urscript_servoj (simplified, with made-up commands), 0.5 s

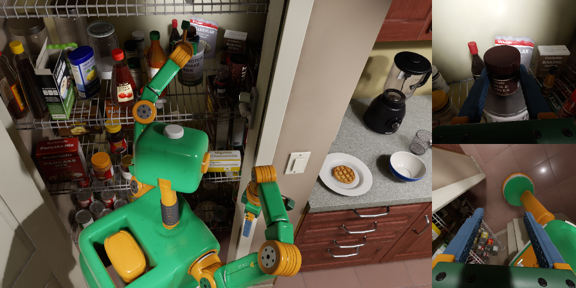R joints 156 30 -114 104 -34 93 128, 264 -99 1264, 0 1 -100, -90 -43 0, 65. L joints -24 139 34 45 -98 57 39, 473 530 1473, 65 70 -29, 74 -67 3, 44. Torso joints 925. Camera -189 -448 2213, 43 51 -74, 80 -60 5
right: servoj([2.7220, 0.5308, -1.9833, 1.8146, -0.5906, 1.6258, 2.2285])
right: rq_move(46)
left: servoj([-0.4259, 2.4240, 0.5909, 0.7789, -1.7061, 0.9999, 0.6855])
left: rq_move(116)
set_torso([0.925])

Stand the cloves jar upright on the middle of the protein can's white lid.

left: servoj([-0.4012, 2.3903, 0.5601, 0.8655, -1.7463, 0.9852, 0.7526])
left: rq_move(148)
